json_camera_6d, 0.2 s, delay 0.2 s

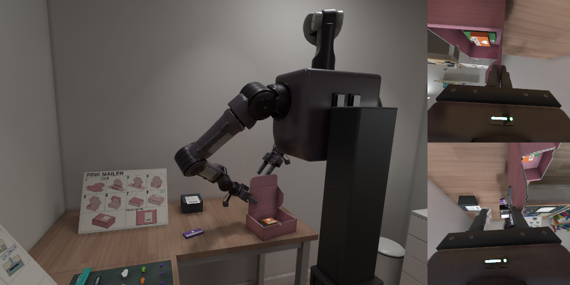R 268 171 1195, -61 78 -12, 37 14 -92, 55. L 209 304 1134, 75 53 39, -37 -14 92, 7. Base. Camera 602, 2 -99 -15
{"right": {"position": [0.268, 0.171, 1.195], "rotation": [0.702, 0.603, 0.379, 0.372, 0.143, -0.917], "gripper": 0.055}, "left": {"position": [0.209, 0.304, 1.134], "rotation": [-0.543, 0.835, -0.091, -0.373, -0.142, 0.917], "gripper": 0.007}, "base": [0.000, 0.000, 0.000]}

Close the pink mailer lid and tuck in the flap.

{"right": {"position": [0.225, 0.182, 1.144], "rotation": [0.700, 0.605, 0.378, 0.371, 0.145, -0.917], "gripper": 0.055}, "left": {"position": [0.209, 0.305, 1.135], "rotation": [-0.545, 0.834, -0.092, -0.371, -0.141, 0.918], "gripper": 0.005}, "base": [0.000, 0.000, 0.000]}
